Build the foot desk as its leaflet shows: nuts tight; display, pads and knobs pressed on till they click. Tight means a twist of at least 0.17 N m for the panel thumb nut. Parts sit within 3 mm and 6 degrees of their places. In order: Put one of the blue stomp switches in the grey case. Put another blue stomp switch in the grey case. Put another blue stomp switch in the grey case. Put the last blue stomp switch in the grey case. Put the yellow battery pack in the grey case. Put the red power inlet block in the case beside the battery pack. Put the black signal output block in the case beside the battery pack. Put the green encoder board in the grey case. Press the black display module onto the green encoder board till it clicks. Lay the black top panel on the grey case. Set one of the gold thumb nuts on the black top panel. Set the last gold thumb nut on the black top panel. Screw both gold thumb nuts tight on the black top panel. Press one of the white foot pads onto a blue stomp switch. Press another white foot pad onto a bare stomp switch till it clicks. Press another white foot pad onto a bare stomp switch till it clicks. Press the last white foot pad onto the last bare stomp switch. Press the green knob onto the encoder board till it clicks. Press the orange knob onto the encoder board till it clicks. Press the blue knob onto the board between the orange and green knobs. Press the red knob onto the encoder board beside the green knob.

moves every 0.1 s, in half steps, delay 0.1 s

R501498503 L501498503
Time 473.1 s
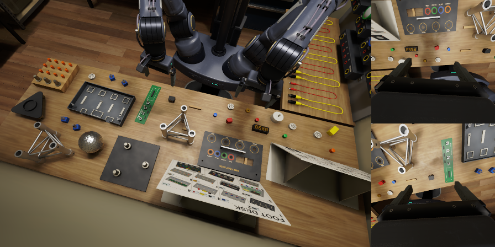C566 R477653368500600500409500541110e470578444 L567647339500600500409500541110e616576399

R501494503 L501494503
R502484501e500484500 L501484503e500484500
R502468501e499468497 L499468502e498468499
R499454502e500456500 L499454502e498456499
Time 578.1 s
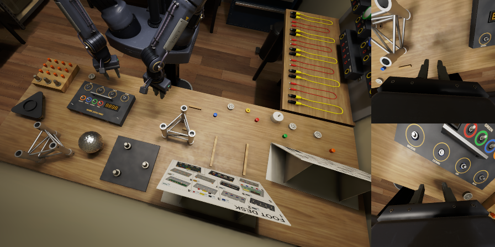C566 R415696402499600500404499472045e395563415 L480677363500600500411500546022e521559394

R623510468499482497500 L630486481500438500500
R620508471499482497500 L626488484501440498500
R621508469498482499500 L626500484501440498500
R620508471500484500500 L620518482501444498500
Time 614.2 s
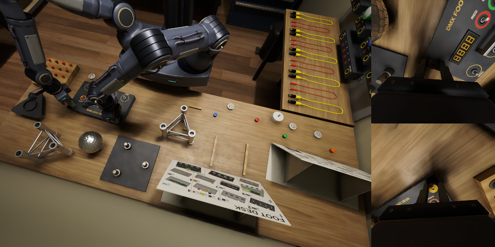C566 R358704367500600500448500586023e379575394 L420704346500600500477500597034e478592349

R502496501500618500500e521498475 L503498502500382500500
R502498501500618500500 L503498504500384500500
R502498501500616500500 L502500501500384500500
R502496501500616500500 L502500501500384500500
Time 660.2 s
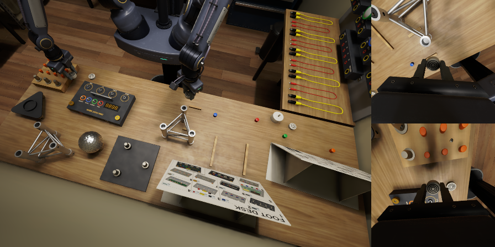C566 R352695405500600500532500595034e374565430 L506672361500600500437500578035e538555402

hold
hold
hold
hold
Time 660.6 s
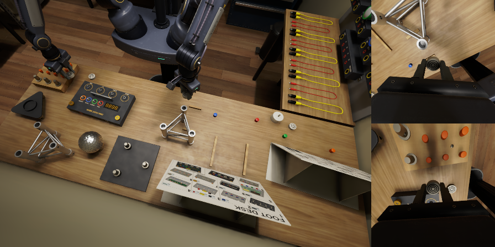C566 R352695405500600500532500595034e373565430 L505672361500600500437500578035e538555402

hold
hold
L475502507
L447506514
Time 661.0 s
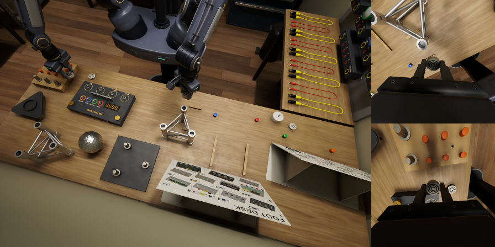C566 R351695405500600500532500595034e373565430 L505672361500600500437500578035e537555401

L416508519
L398510523500498500500
L384512527
L379514528499498502500
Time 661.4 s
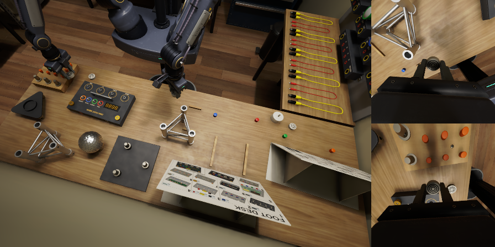C566 R352695405500600500532500595034e373565430 L486674365501600501436500577035e525557394

L376514529
L376514529499498502500
L375514526
L377514527
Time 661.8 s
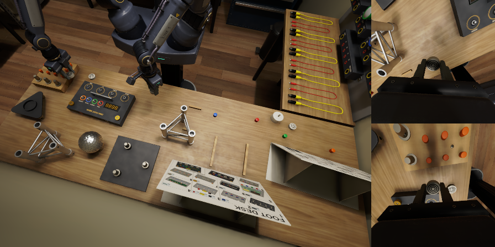C566 R351695405500600500532500595034e373565430 L460678371500600500435500576035e506561389

L376514529500498500500
L376512529
L374514528499498502500
L380514526
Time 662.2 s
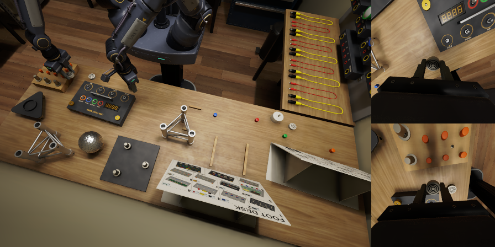C566 R351695405500600500532500595034e373565430 L434681377501600500435500576035e485567389

L390514525
L402514523e431546505
L427522516499498502500
L453530510
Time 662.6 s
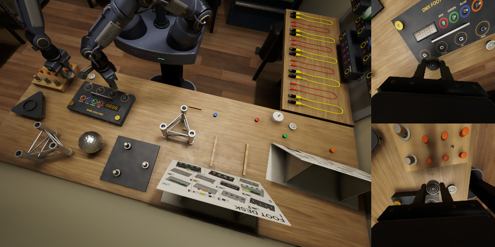C566 R351695405500600500532500595034e374565430 L412684382500600500434500575035e470576390

L478528506
L494518503
L500508500
hold
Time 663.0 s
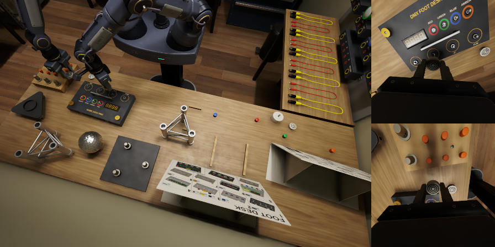C566 R351695405500600500532500595034e374565430 L407689383500600500434500575035e467580390

hold
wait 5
L503514502
L503530502503500499500
L503538502
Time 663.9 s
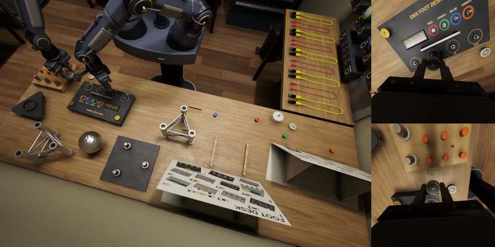C566 R351695405500600500532500595034e374565430 L407690383500600499434500575035e466581390

L502534501
L503532502
L503528502499500502500
L503520502
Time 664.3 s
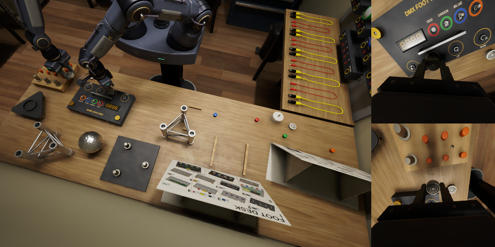C566 R351695405500600500532500595034e374565430 L407698383500600501434500575035e464585389

L502512501
L502508501
L502508501
L502510501
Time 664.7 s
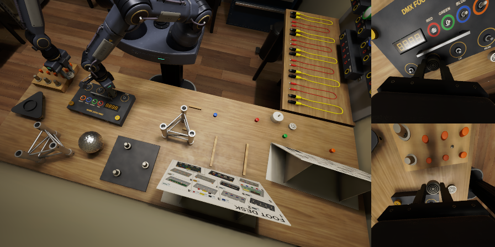C566 R351695405500600500532500595034e374565430 L407702383500600501434499575035e462587388

L502508501
L502504501
hold
hold
L503508502
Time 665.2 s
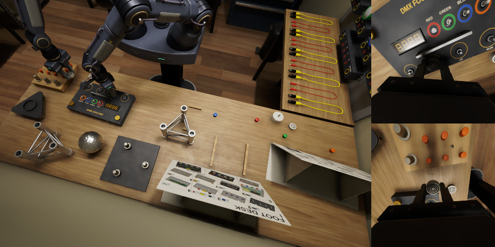C566 R351695405500600500532500595034e374565430 L407703383500600501434500575035e462588388

L503514502
L503516502
L503518502
L502518501
L503516502
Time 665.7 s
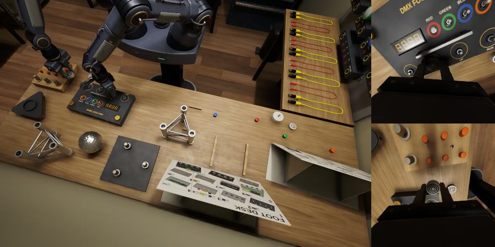C566 R351695405500600500532500595034e373566430 L407704383500600500434500575035e461589388

L503508502
L503498502
L503492502
L503488502
L501486503
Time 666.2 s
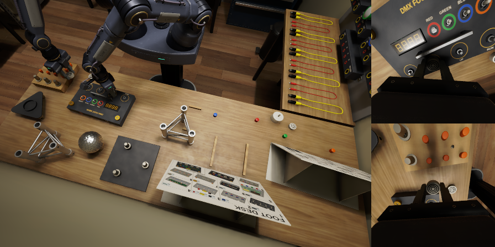C566 R351696405500600500532500595034e374566430 L407703383500600501434499575035e462588388

L501488503
hold
L502492501
hold
hold
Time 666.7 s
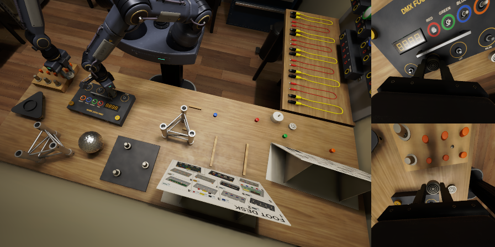C566 R351695405500600500532500595034e374565430 L407702383500600500434500575035e462587389

L502502501
L502510501
L503512502
hold
hold
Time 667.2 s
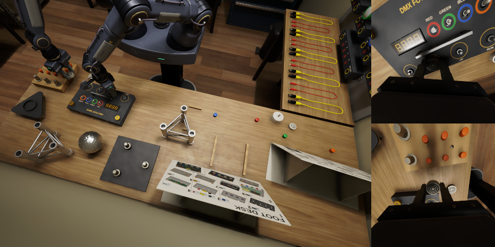C566 R351695405500600500532500595034e374565430 L407704383500600501434499575035e461588388

hold
hold
L503500502500500500510
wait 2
L502500501
R501498498 L502486501
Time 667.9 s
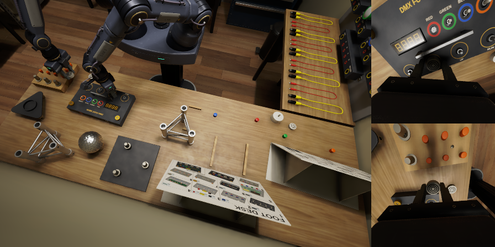C566 R351695405500600500532500595034e374565430 L407704383500600501434499575045e461588388

R500496491 L502460501
R501496487 L506432501
R501496489 L519412499
L547422494500502500500
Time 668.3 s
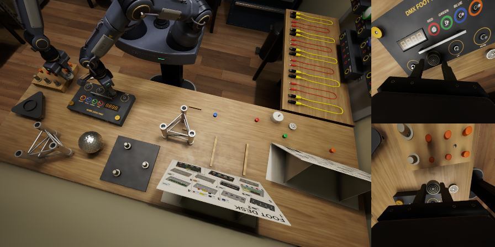C566 R351695403500600500532500595034e374566429 L408695383500600501434499575045e464584389

L587460487500504500500
L615494482500506500500e576462479
L626506479500506500500e578470475
L624510480501506498500e574474482
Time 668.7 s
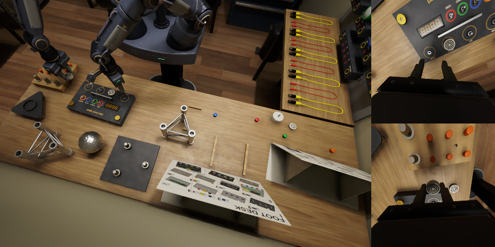C566 R351695403500600500532500595034e374566429 L429687379499600500436499577045e482571387

L624510483499506497500e574476487
L624510483498506499500e575480489
L625508481500506500500
L625510481500506500500
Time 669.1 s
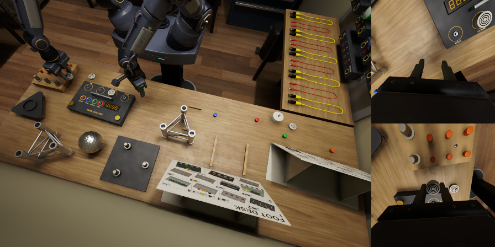C566 R351695403500600500532500595034e374566429 L454690375500600500440500580045e498566384

L625510481500506500500
L624510483500506500500
L623508482501506498500
L625508481
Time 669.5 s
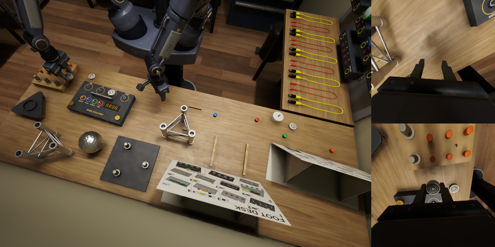C566 R351695403500600500532500595034e374566429 L476692371499600500443499582045e510564384

L626510479498504499500
L620510482498506499500
L610508484500506500500
L595506487500504500500
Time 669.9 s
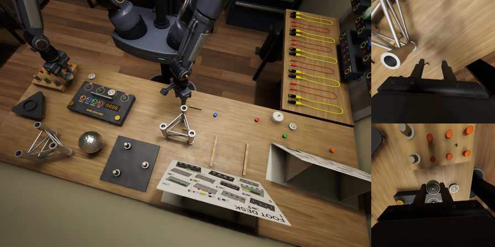C566 R351695403500600500532500595034e374566429 L501694367500600500446500584045e527564385

L573504488500504500500
L550504493
L532502495
L514500499
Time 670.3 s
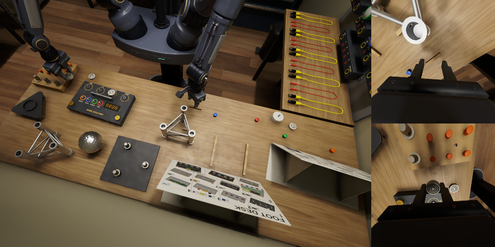C566 R351695403500600500532500595034e374566429 L516695364499600500448499586045e539565388

hold
hold
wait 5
B500504500
B500517500
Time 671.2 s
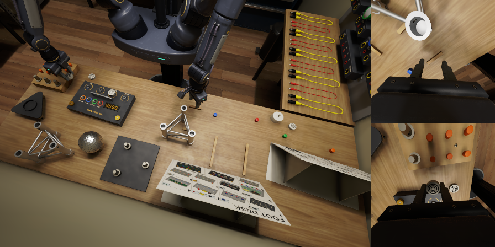C566 R351695403500600500532500595034e374566429 L516695364500600500448500585045e539565388

L502500501 B500533500
B500544500
B500546501
B500539501
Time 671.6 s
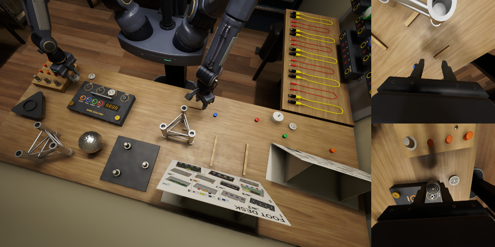C566 R365695399500600500532500595034e390566425 L530695360500600500448499585045e555565384

B500524500
hold
hold
hold
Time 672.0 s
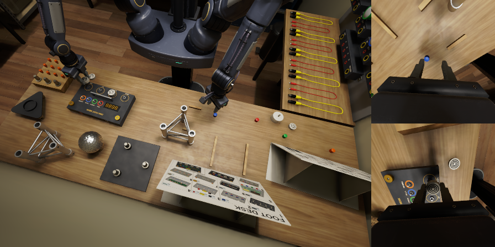C566 R373695397500600500532500595034e395566423 L538695358500600500448499585045e560565382

hold
hold
hold
hold
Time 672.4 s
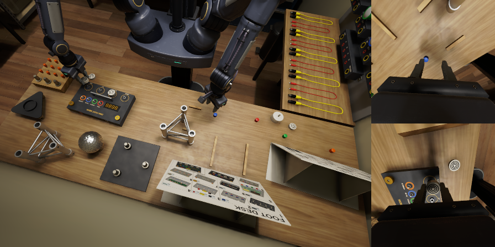C566 R373695397500600500532500595034e395566423 L538695358500600500448500585045e561565382

L524498498500502500512
L554498494
L585500488500502500500
L603500484500504500500
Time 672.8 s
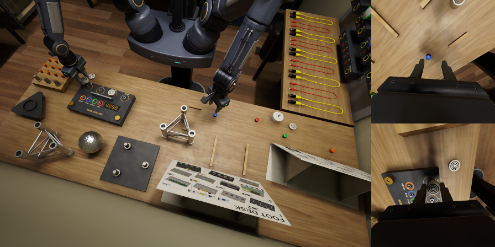C566 R373695397500600500532500595034e395566423 L544695357500600501449499586045e567566385

L618500481500506500500
L623498482500506500500
L624498483498506499500
L627498482498506499500
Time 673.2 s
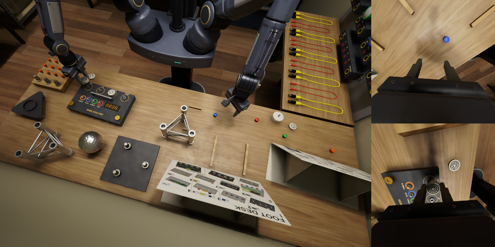C566 R373695397500600500532500595034e395566423 L568695353500600501452499588057e580569391

L624500483500506500500
L625500481500506500500
L625498481498508499500
L625498481498508499500
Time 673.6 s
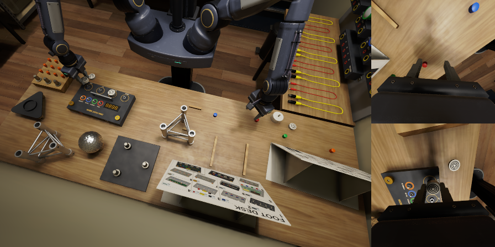C566 R373695397500600500532500595034e395566423 L594695349499600501456499590057e590574395

L625498481498506499500
L623500482498506499500
L624500483498506499500
L623500482501506498500
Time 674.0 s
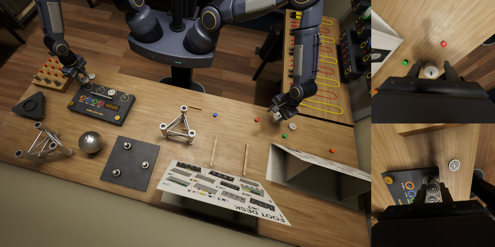C566 R373695397500600500532500595034e395566423 L620695344499600500460500592057e599584397

L610502484501504498500
L598506484498504499500
L574518491498504499500
L550528493
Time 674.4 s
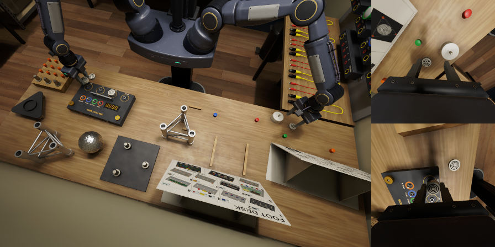C566 R373695397500600500532500595034e395566423 L643696340499600500463500593057e605598395

L525526496
L512516500
L504506500
hold
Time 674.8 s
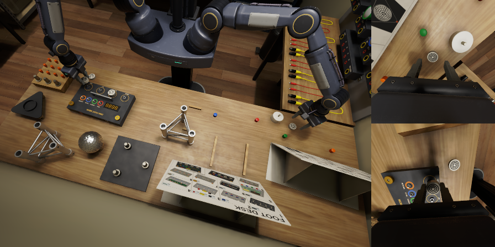C566 R373695397500600500532500595034e395566423 L648701340499600500464500593057e607603393

hold
hold
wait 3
L496496503
hold
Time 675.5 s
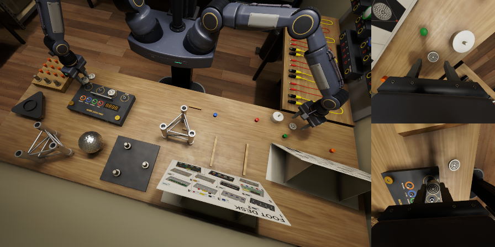C566 R373695397500600500532500595034e395566423 L648701339500600500464500593057e607603393

hold
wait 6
R496500503
hold
hold
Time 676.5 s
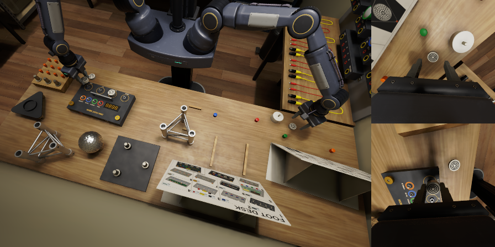C566 R372695397500600500532500595034e395566423 L648701339500600500464500593057e606603393

hold
R499506490 L501520503
R499516481499500502500 L501544503
R500526484 L499554502500502500500
